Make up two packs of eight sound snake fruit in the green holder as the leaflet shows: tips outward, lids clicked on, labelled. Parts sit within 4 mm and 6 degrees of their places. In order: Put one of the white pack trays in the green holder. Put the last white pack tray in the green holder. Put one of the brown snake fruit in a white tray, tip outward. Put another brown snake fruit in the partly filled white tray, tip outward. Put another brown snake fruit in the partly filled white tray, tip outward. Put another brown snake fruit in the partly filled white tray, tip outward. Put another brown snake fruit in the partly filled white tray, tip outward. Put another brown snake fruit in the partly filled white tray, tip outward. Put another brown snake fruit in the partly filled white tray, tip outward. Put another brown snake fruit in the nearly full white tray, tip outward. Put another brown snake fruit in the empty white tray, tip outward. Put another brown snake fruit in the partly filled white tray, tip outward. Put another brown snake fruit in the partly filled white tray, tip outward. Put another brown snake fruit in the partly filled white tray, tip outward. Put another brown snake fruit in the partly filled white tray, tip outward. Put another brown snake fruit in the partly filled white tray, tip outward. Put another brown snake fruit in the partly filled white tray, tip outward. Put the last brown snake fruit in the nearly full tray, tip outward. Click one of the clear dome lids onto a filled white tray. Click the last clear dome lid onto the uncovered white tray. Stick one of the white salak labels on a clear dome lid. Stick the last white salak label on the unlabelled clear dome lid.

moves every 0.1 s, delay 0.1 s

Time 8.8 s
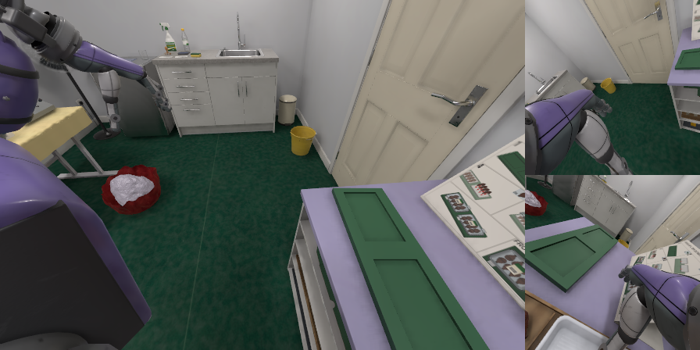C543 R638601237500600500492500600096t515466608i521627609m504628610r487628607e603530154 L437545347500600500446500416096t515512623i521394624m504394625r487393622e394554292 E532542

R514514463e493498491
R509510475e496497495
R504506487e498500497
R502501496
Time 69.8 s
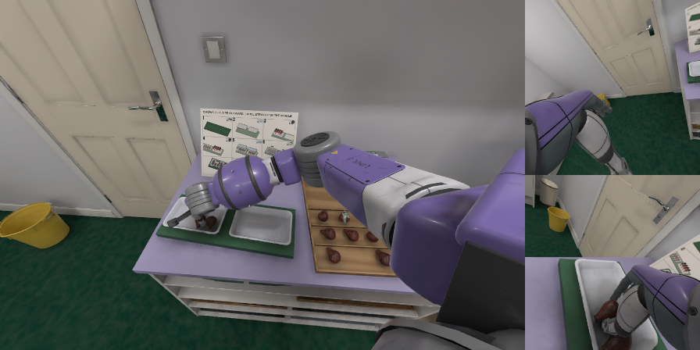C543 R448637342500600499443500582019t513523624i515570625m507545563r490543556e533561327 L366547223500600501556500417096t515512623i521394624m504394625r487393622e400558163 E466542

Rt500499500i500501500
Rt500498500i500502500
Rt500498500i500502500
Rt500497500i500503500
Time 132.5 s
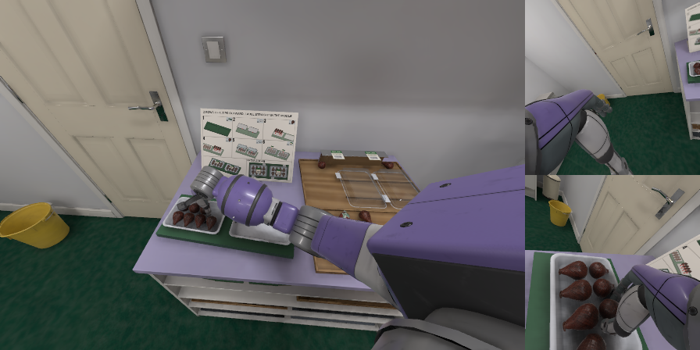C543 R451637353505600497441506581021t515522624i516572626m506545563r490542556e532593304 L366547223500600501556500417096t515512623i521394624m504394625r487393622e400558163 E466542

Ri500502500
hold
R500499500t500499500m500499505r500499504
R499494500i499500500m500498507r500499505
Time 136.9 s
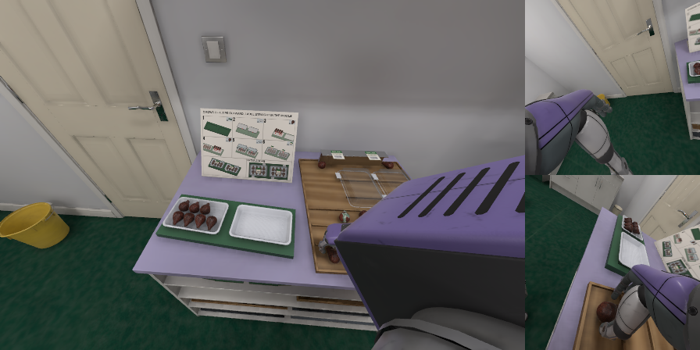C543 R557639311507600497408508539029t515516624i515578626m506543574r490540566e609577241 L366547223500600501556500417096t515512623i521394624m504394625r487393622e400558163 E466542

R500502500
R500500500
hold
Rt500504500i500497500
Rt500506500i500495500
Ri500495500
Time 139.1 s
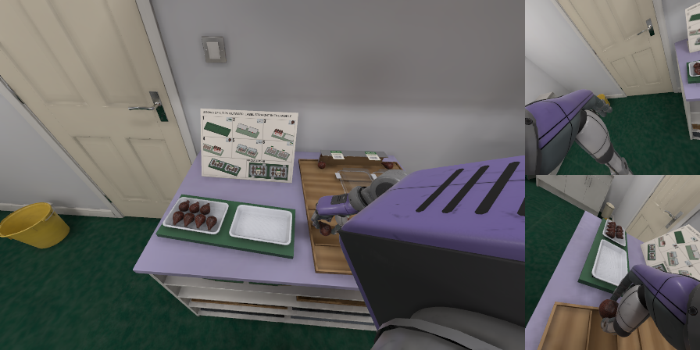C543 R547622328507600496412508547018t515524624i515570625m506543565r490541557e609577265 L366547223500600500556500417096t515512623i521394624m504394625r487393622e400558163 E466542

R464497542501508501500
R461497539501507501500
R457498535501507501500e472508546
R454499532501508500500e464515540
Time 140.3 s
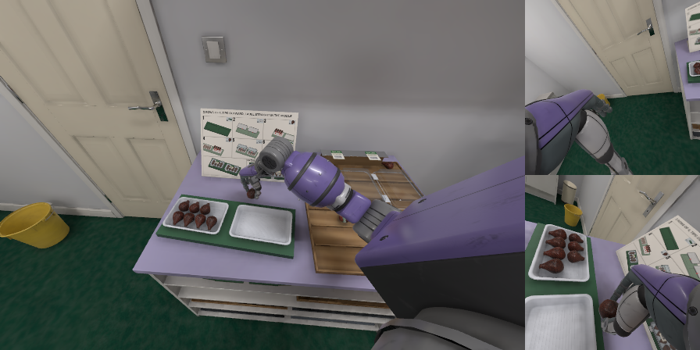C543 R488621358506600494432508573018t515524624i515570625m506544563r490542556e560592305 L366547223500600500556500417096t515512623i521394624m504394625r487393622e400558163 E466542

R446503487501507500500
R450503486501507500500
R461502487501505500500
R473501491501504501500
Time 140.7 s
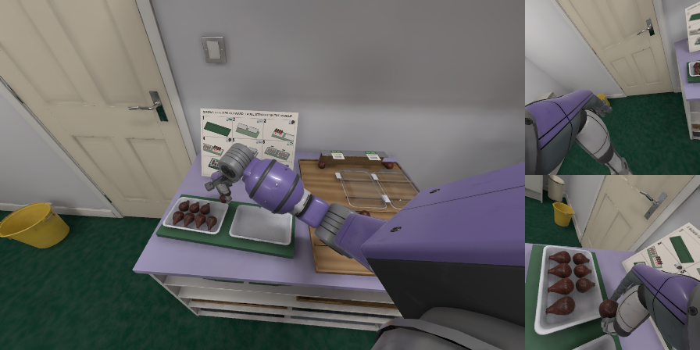C543 R466622353505600494440508580018t515524624i515570625m506544563r490542556e542594305 L366547223500600500556500417096t515512623i521394624m504394625r487393622e400558163 E466542

R486501495500502501500
hold
R500500500
hold
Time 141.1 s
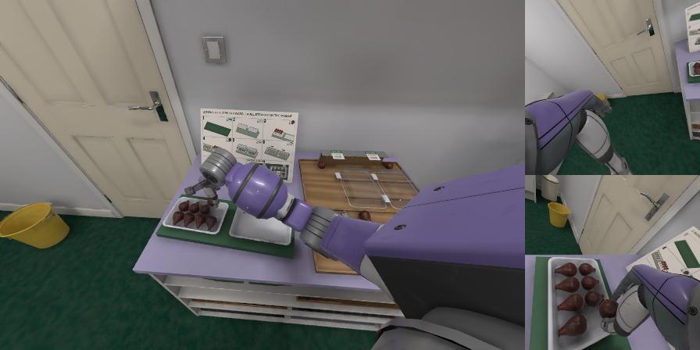C543 R461623351504600494442507581018t515524624i515570625m506544563r490542556e538594304 L366547223500600500556500417096t515512623i521394624m504394625r487393622e400558163 E466542

R500502500
R501510500501500500500
R501519500502499499500
R500523500
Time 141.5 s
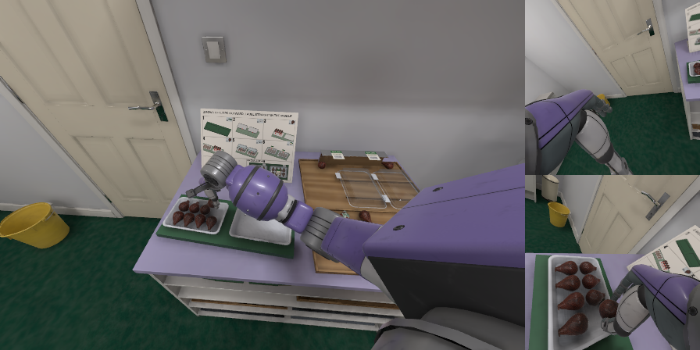C543 R461627352505600495442507581018t515524624i515570625m506544563r490542556e539595303 L366547223500600501556500417096t515512623i521394624m504394625r487393622e400558163 E466542

R500522500502499500500
R500518500
R501513500
R500510500
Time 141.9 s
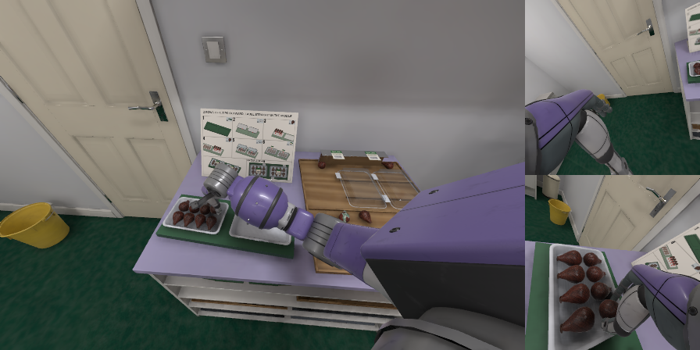C543 R461635352505600497441505581018t515524624i515570625m506544563r490542556e540597301 L366547223500600501556500417096t515512623i521394624m504394625r487393622e400558163 E466542

R500510500
R500506500
hold
hold
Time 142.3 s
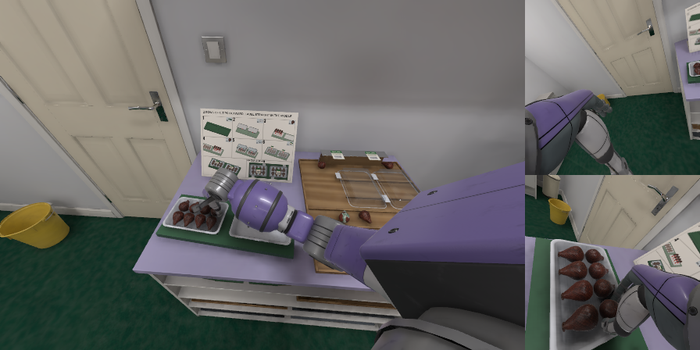C543 R461637352505600497441505581018t515524624i515570625m506544563r490542556e540598300 L366547223500600501556500417096t515512623i521394624m504394625r487393622e400558164 E466542

Rt499508498i501491498r500501500
Rt500503500i501497500
Rt500499500i500501500r500499500
Rt500499500i500501500r500499500
Rt501498500i500502500
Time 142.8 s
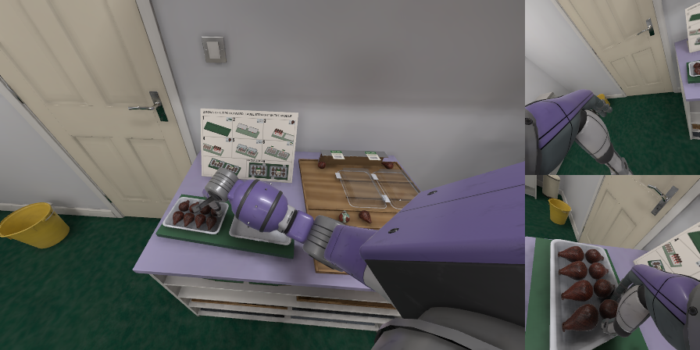C543 R461637352505600497441505581021t514522624i515571626m506544563r490542556e540598300 L366547223500600501556500417096t515512623i521394624m504394625r487393622e400558163 E466542

Rt500498500i500502500
Rt500497500i500503500
Rt500498500
Rm500499505r500499504
Rm500500506r500499505
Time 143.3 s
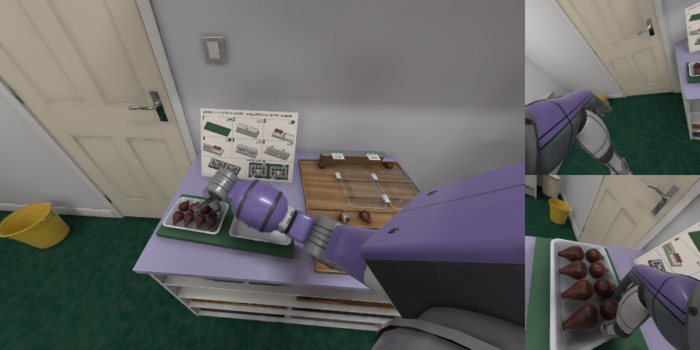C543 R461637352505600497441505581025t515519624i515575626m506544564r490542557e540598300 L366547223500600501556500417096t515512623i521394624m504394625r487393622e400558163 E466542

R500499500m500501507r500499505
R500494500m500500506r500499506
R499488500m500499505
R499479501m500500502r500500504
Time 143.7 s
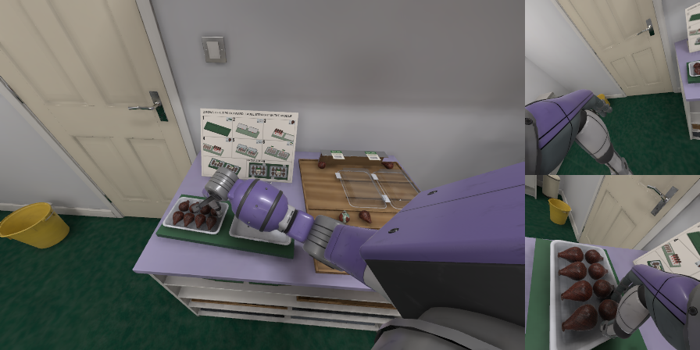C543 R461635352505600497441505581025t515519624i515575626m506544572r490540564e540597301 L366547223500600501556500417096t515512623i521394624m504394625r487393622e400558163 E466542

R502473500m500500502
R515472500
R530475500500502500500
R544485500500503500500
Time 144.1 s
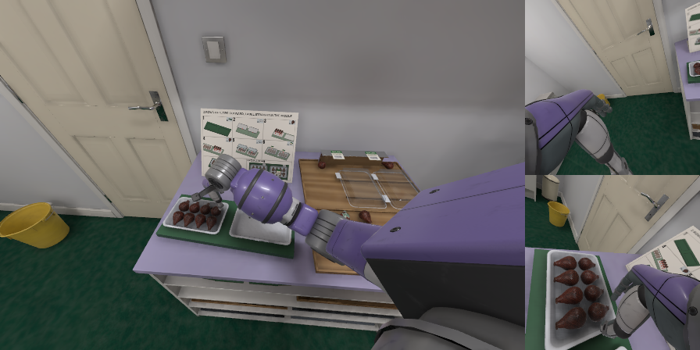C543 R467623352505600498442505581025t515519624i515575626m506544574r490540566e545596303 L366547223500600501556500417096t515512623i521394624m504394625r487393622e400558163 E466542

R552494499499503500500
R555498498499503500500
R556498498500503500500
R556499497500503500500
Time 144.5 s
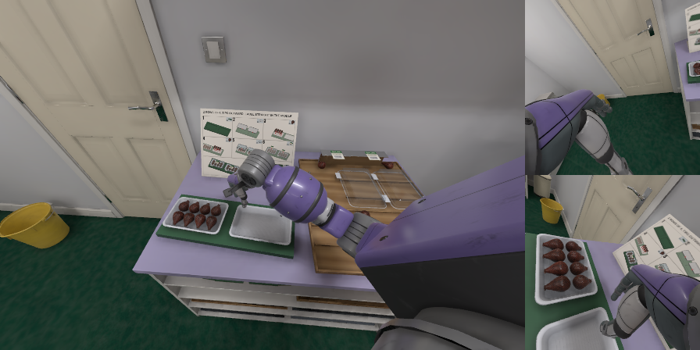C543 R490621351504600497446504584025t515519624i515575626m506544574r490540566e565595299 L366547223500600501556500417096t515512623i521394624m504394625r487393622e400558163 E466542

R556499496500503500500
R555499495500503500500
R556499494500503500500
R556499493
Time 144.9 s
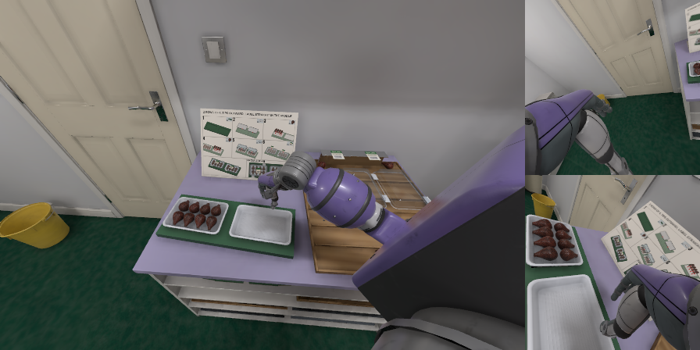C543 R514621349503600498449503586025t515519624i515575626m506544574r490540566e587589290 L366547223500600501556501417096t515512623i521394624m504394625r487393622e400558163 E466542

R555499493500502500500
R555500492500503500500
R555500490500504499500
R556500489500504499500
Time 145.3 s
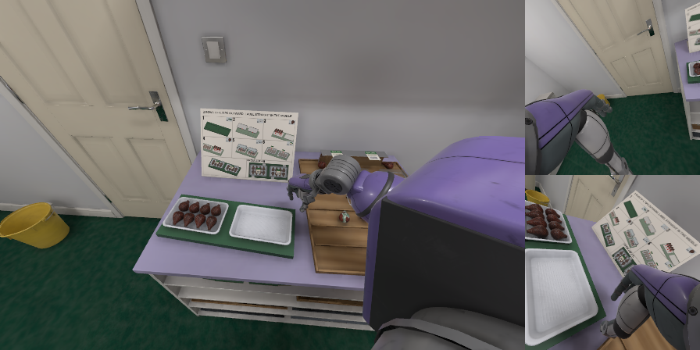C543 R538620345502600498453503588025t515519624i515575626m506544574r490540566e604580275 L366547223500600501556501417096t515512623i521394624m504394625r487393622e400558163 E466542

R555501489500503500500
R555501488500503500500
R556501487500503500500
R554501486500503500500
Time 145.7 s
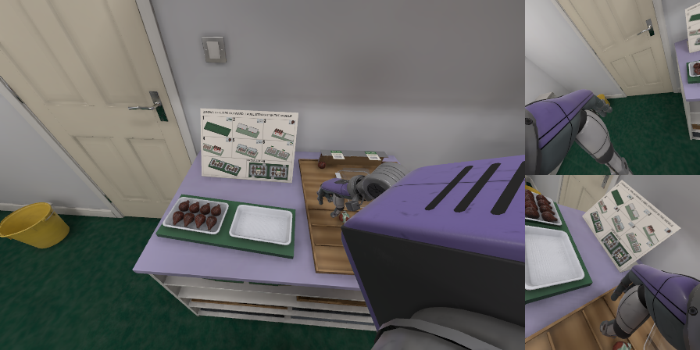C543 R561620340501600498456502590025t515519624i515575626m506544574r490540566e611575256 L366547223500600501556501417096t515512623i521394624m504394625r487393622e400558163 E466542

R555501485500503499500
R554501484500503499500
R554502483500504500500
R553502482
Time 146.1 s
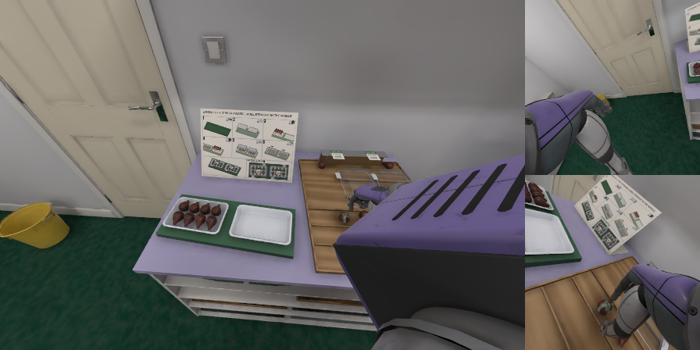C543 R584621333501600499461502592025t515519624i515575626m506544574r490540566e613570240 L366547223500600501556501417096t515512623i521394624m504394625r487393622e400558163 E466542

R553501481500503500500
R553501481500503500500
R553502480500503500500
R553503479500503500500
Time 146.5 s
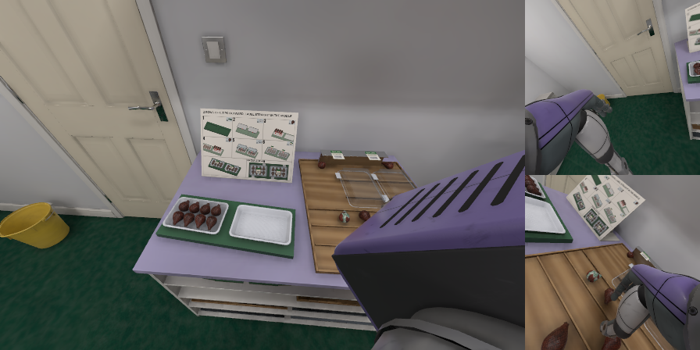C543 R606621324501600499464501593025t515519624i515575626m506544574r490540566e612565230 L366547223500600501556501417096t515512623i521394624m504394625r487393622e400558163 E466542

R552503478500503500500
R552502477500503500500
R551502477500503500500
R549503476500503499500
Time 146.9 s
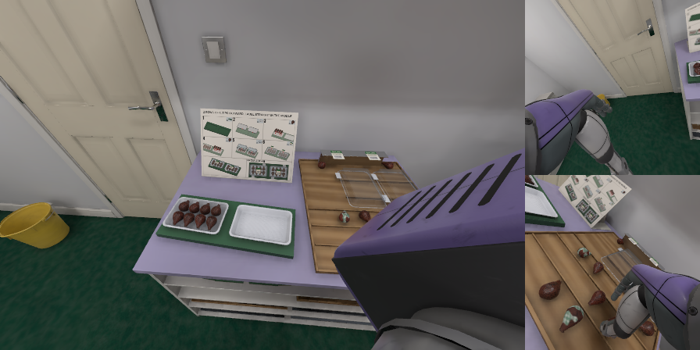C543 R628622314500600499469501595025t515519624i515575626m506544574r490540566e611564225 L366547223500600501556501417096t515512623i521394624m504394625r487393622e400558163 E466542

R547503476500503499500
R537502481500503500500
R525502488
R514501494
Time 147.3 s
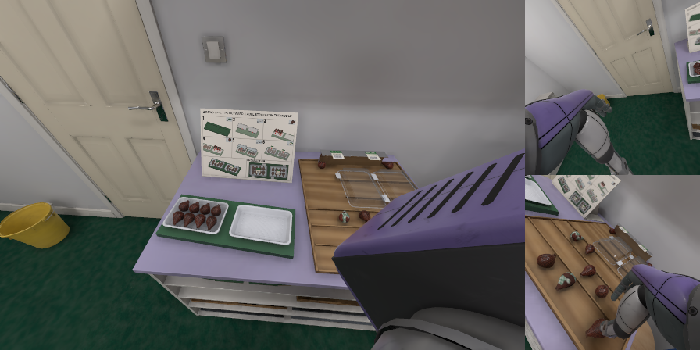C543 R644623306500600500472500596025t515519624i515575626m506544574r490540566e611564226 L366547223500600501556501417096t515512623i521394624m504394625r487393622e400558163 E466542

hold
hold
hold
R500510500500501500500t500497500i500503500
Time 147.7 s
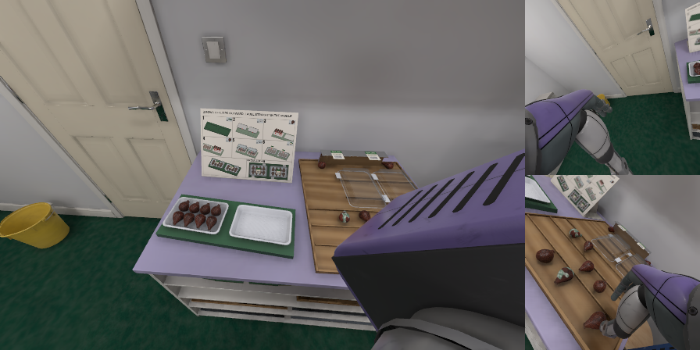C543 R645623306500600500472500596025t515519624i515575626m506544574r490540566e611564226 L366547223500600501556500417096t515512623i521394624m504394625r487393622e400558163 E466542

R500520501500502500500
R500525501500502500500
R501524501500502500500
R501520501
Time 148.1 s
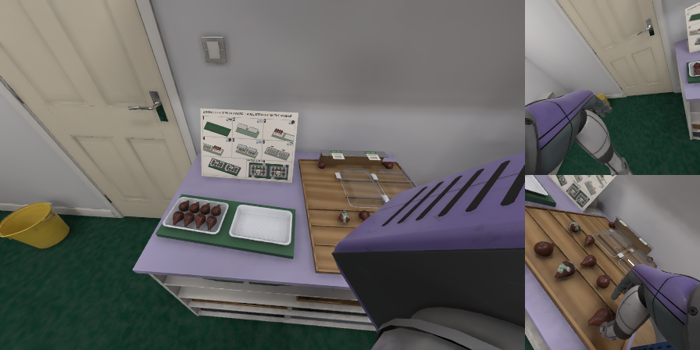C543 R646632306500600500475500597029t515516624i515578626m506544574r490540566e610569228 L366547223500600501556500417096t515512623i521394624m504394625r487393622e400558163 E466542

R500516501
R500513500
R500511500
hold
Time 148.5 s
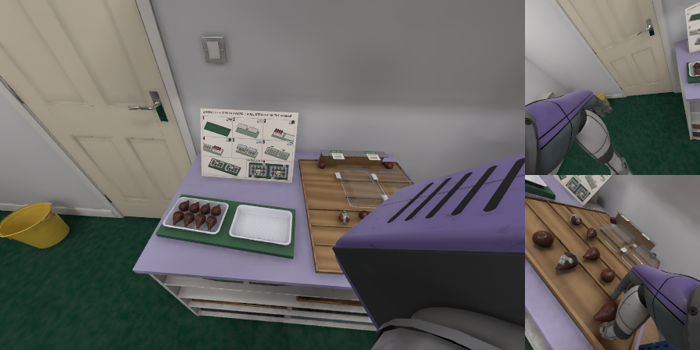C543 R646638306500600500475500597029t515516624i515578626m506544574r490540566e609572230 L366547223500600501556500417096t515512623i521394624m504394625r487393622e400558163 E466542

R500502500
R500500500
hold
Rt500504500i500496500
Rt500506500i500494500
hold
Rt500504500i500494500
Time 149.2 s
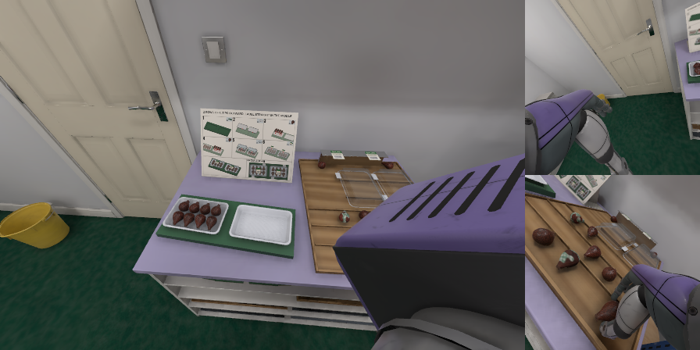C543 R646639306500600500475500597023t515520624i515574626m506544574r490540566e609572230 L366547223500600501556500417096t515512623i521394624m504394625r487393622e400558163 E466542

Rt500504500i500494500
Rt501500500i500498500
Rt501504499i501495499m500500499r500500499
Rt501509498i502491497m500500497r500500497
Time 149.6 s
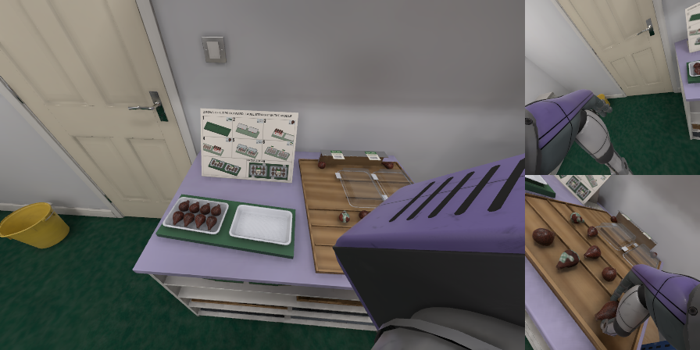C543 R646639306500600500475500597021t515521625i515571626m507544574r490540566e609572230 L366547223500600501556500417096t515512623i521394624m504394625r487393622e400558163 E466542

R500499500t500512497i501488497
R500493500t500511498i501490498m500500497r500500497
R500485500t500512498i501490498m500500497r500500497
R500475500i501489498m500500497
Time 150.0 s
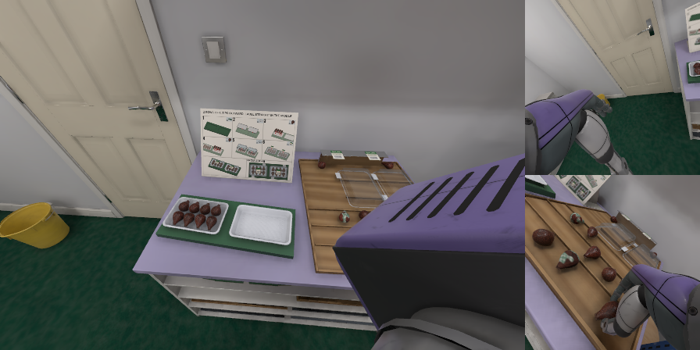C543 R646637306500600500475500597018t515523624i515569625m507544571r490540562e609571229 L366547223500600501556500417096t515512623i521394624m504394625r487393622e400558163 E466542

R497467501m500500497r500500497
R485468508500499500500m500500497
R471475516500498500500m500500497r500501497
R460485521500497500500
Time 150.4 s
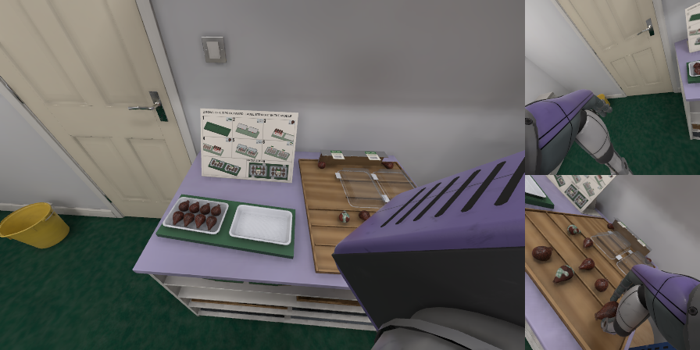C543 R641624308501600500474500597018t515524624i515569625m507544567r490540559e611565225 L366547223500600501556501417096t515512623i521394624m504394625r487393622e400558164 E466542

R452493524500496500500m500500497r500501498
R448497524500495501500
R447497523500495501500m500501498r500501499
R447497521500495500500
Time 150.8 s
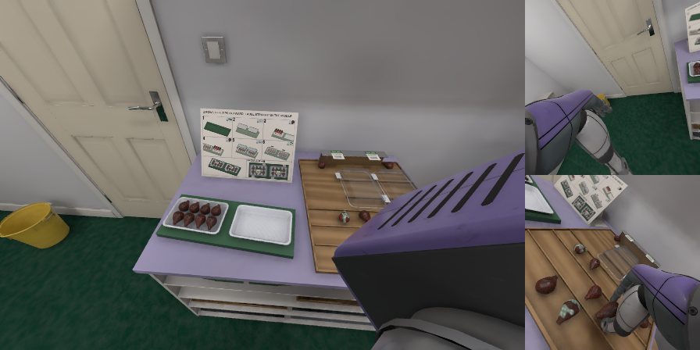C543 R621621318501600499468501595018t515524624i515569625m507544564r490542557e611565227 L366547223500600500556500417096t515512623i521394624m504394625r487393622e400558163 E466542

R446498519500495500500
R447498517501496501500
R447498515501496501500
R446499513500495500500
